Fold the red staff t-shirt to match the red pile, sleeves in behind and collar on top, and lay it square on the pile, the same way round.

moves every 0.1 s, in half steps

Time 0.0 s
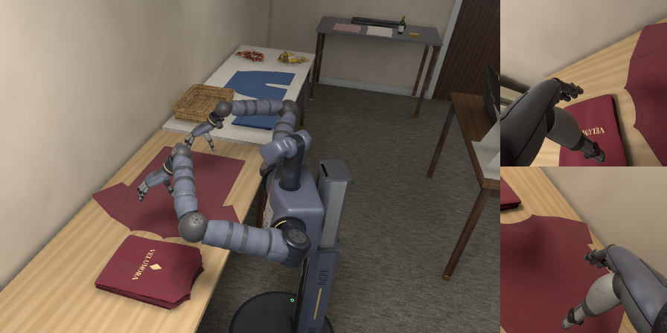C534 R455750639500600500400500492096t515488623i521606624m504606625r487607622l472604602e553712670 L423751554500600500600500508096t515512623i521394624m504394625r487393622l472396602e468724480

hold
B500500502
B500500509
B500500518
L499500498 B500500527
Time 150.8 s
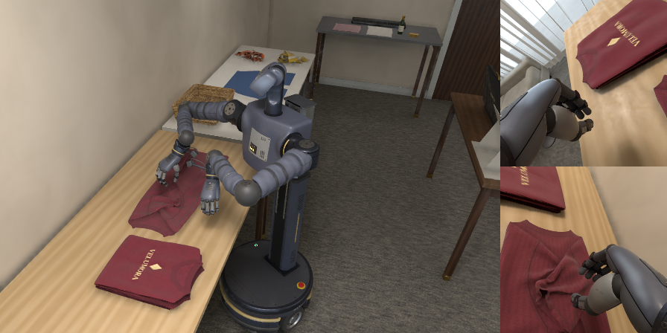C534 R421786623499600500422500437034t515522624i521571625m504572625r488572622l472574609e428741718 L468783571500600500512500599006t515464624i521443625m504443625r487442622l472440609e510725528

B500500513
R499500502500502500500 L499500502 B498500504
B489500500
B475500499
R505496505498500501500 B461500500
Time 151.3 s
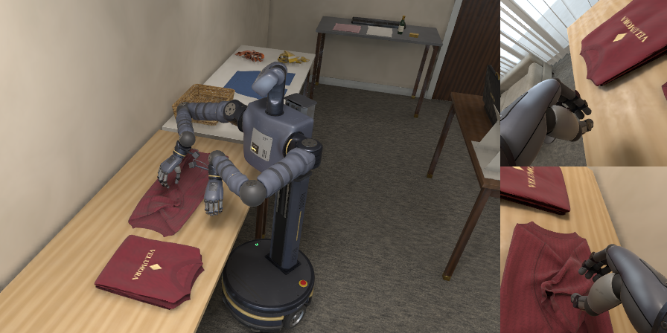C534 R424787622500600501424500436034t515522624i521571625m504572625r488572622l472574609e430741718 L473784572501600501509499600006t515464624i521443625m504443625r487442622l472440609e517725531

R510494508 B451500500
L507496504 B444500500
B443500500
B445500500
B452500500
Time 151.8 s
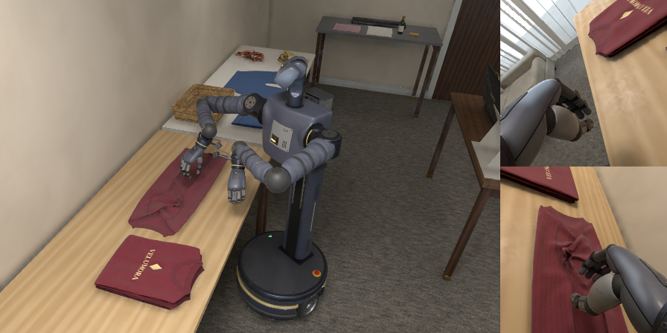C534 R447786642499600500424499436034t515522624i521571625m504572625r488572622l472574609e452741739 L496783593500600500509500600006t515464624i521443625m504443625r487442622l472440609e539725550

B462500501
B475500501
B489500500
B498500495
B501500486
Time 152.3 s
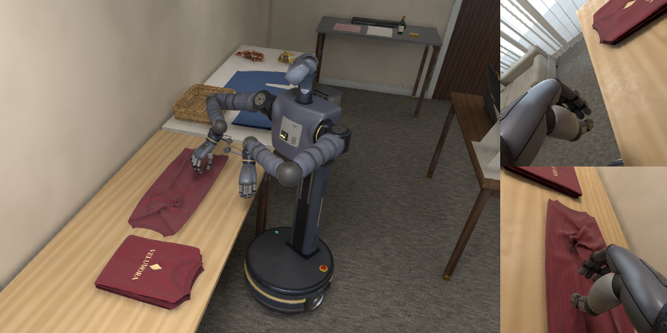C534 R456786651499600500423499436034t515522624i521571625m504572625r488572622l472574609e461741747 L505783601500600500509500600006t515464624i521443625m504443625r487442622l472440609e547725558

B501500475
B500500465
R502498506 L502498506 B500500457
B500500449
B500500441
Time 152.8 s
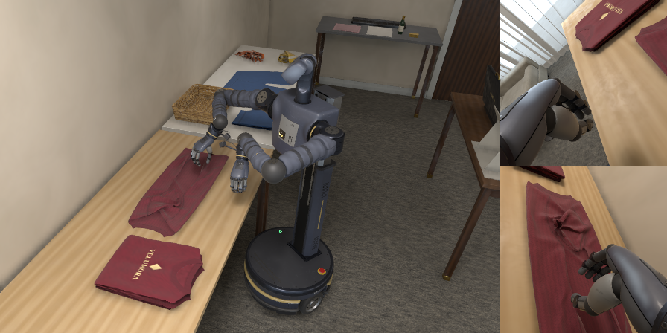C534 R454786666499600500416499445034t515522624i521571625m504572625r488572622l472574609e473741763 L497783610500600500521500598006t515464624i521443625m504443625r487442622l472440609e531725564

B500500434
B500500429
B500500426
L501500502 B500500424
B500500422
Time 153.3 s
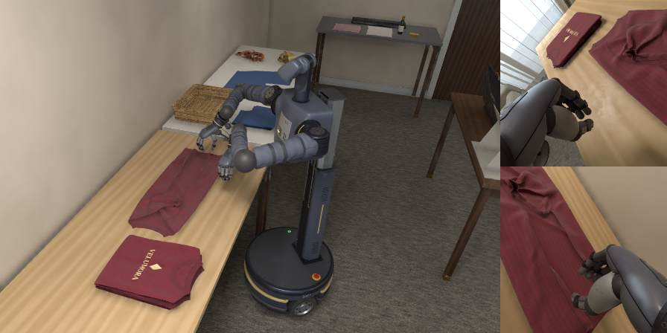C534 R457786703499600500404499472034t515522624i521571625m504572625r488572622l472574609e502741788 L481783637500600500549500587006t515464624i521443625m504443625r487442622l472440609e503725581

B500500422
B500500424
B500500427
B500500432
B500500437
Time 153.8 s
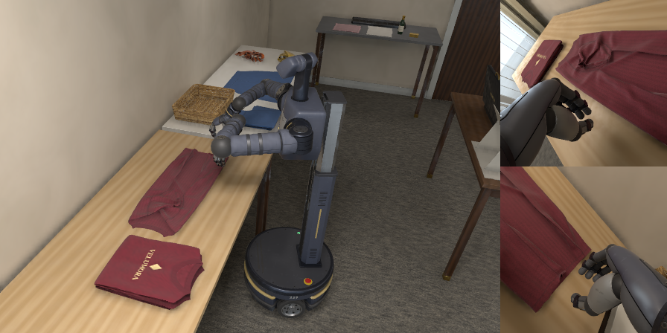C534 R471786736499600500400499501034t515522624i521571625m504572625r488572622l472574609e538741806 L475783666500600500572500570006t515464624i521443625m504443625r487442622l472440609e480725607

B500500444
B500500452
L499498498 B500500461
B500500470
L499500496 B500500479
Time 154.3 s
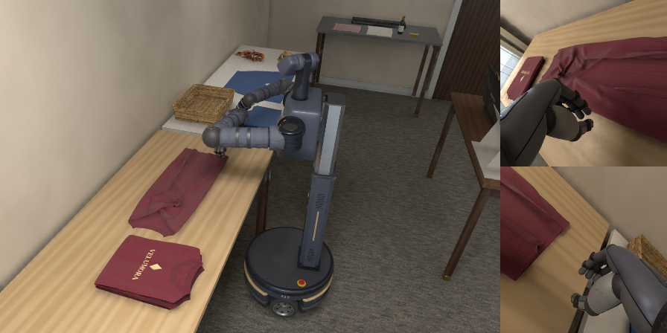C534 R484786754499600500402499518034t515522624i521571625m504572625r488572622l472574609e562741811 L476783684500600500583500556006t515464624i521443625m504443625r487442622l472440609e470725625

B500500490
R497500497
hold
hold
hold
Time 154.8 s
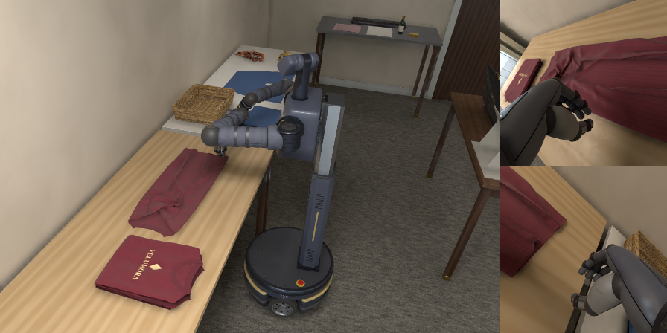C534 R485786755500600500402500520034t515522624i521571625m504572625r488572622l472574609e563741811 L476783686500600500584500555006t515464624i521443625m504443625r487442622l472440609e469725626

hold
R486500502500494500500t500498500i500503500m500502500r500503500l500502500 L500500508t500505500i500495500m500495500r500495500l500495500e500494508
R470500504500488500500 L500502516500502500500t500513500i500486500m500488500r500488500l500488500e501482520
R462500506501484502500r500502500 L501502520499504502500t500516500i500484500m500484500r501490500e500478525
R458500505499482502500e487506497 L500502523499504502500t500512500r500490500l501490500e502484524
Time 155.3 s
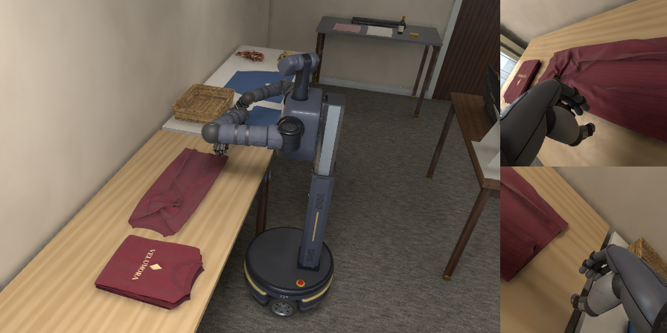C534 R479786756499600501401499512038t515521624i521574625m504574625r488574622l472576609e561743810 L476784689500600499584501554028t515474624i521432625m504432625r487433622l472430610e469722630

R455500504498480501500 L501502527500504500500r500493500l500494500e503486526
R454502504501478502500 L503504526500504500500e503484526
R451504501501476502500 L503508526499504502500
R447502502499476502500 L502508529499506502500e507470533
R447504502499474502500 L502510531501506502500
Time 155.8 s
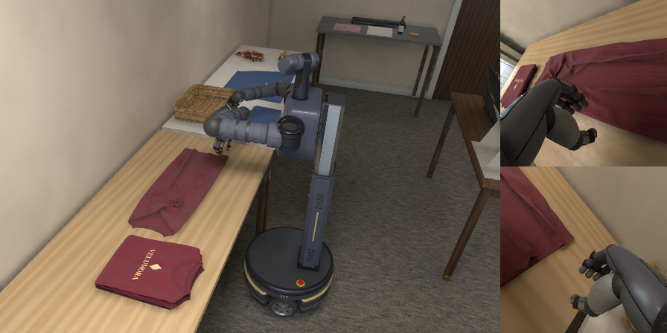C534 R465787756498600499400498491038t515520624i521574625m504574625r488574622l472576609e555745808 L476785696499600498587502550039t515480624i521426625m504426625r487426622l472424610e471717638

R448504500499472502500 L500508531501504502500e505510526
R449506495501472502500 L502510531501506502500e506536523
R447506496501472504500 L502512529499506502500e505538517
R448508493499470502500 L502514529499506502500e508542521
R450506493499470502500 L502512531501506502500e509544518
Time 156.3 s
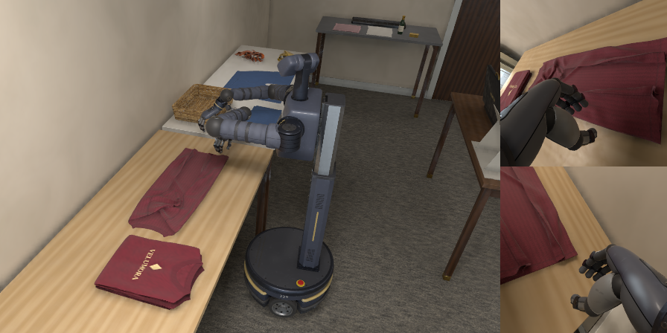C534 R451789755497600498407497463038t515520624i521574625m504574625r488574622l472576609e544748804 L476788705496600498589504545040t515480624i521426625m504426625r487426622l472424610e473725645

R454508492501470504500 L505516528501506502500e508540514
R458510489501470502500 L505516526499504502500e511540518
R459510488499470502500 L503516526e513542519
R461512488499470502500 L502518524501502502500e515542519
R465516485499470502500 L504522524
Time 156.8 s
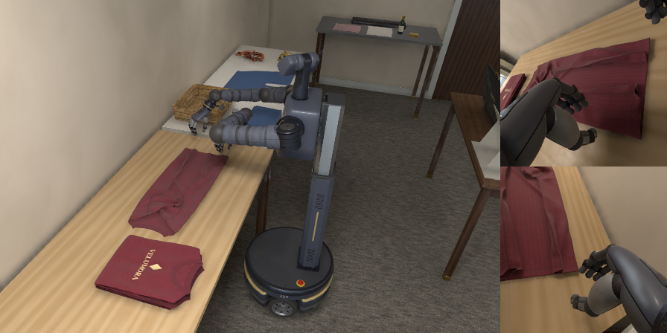C534 R439792752496600496422495438038t515520624i521574625m504574625r488574622l472576609e532751797 L477793713495600497591506542040t515480624i521426625m504426625r487426622l472424610e476736650

R466518482499472502500 L504522522501500502500
R468522482499472502500 L503524520e513524519
R468526480499472502500 L503524520e517536516
R470528479499474502500 L503524518499500502500e516530514
R473526478499476502500 L503524518e516528514
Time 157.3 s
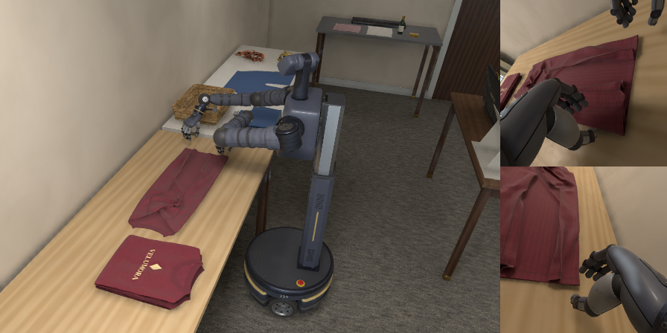C534 R429798747496600493441492420039t515520624i521574625m504574625r488574622l472576609e521754787 L478799718493600497591507542040t515480624i521426625m504426625r487426622l472424610e480743655

R477526477499476502500 L502524516e515528510
R479526477499478502500 L504522514e515526508
R482526478501480502500 L503522512501500502500e515524508
R484524479500480500500 L503522510e515524508
R485522483500484500500 L503520510e514522507
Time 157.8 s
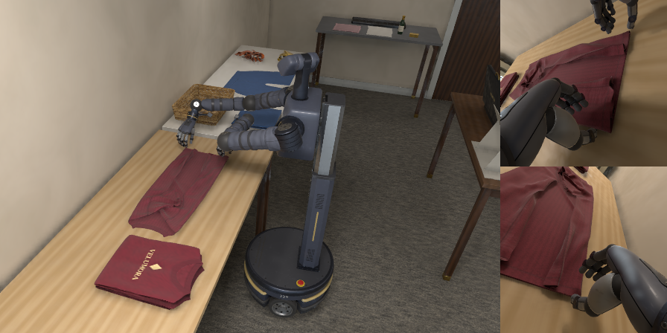C534 R424805741496600491459490409039t515520624i521574625m504574625r488574622l472576609e510755775 L479806722493600496590508542040t515480624i521426625m504426625r487426622l472424610e484751658

R489518484499486502500 L502516508e512518505
R495510491 L501508504e505508503
R499504498500498500500 L501502502e502504501
R500500500
hold
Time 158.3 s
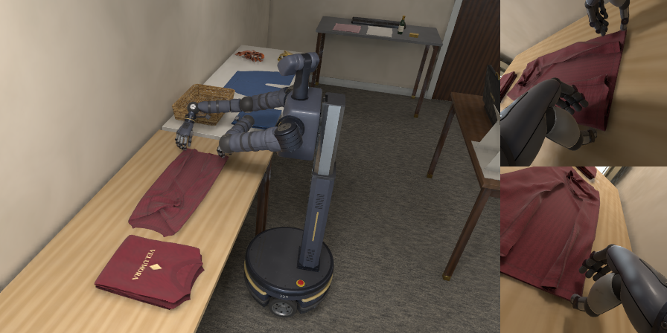C534 R422808738496599490466489407039t515520624i521574625m504574625r488574622l472576609e507755771 L479808723492600497591508542040t515480624i521426625m504426625r487426622l472424610e486753658

R500500500
R503504503502500499500 L498504501
R506510507 L496510501e506514500
R506512509502500499500 L497514503e510522499
R504514507504500499500 L496516501498500501500e510520499
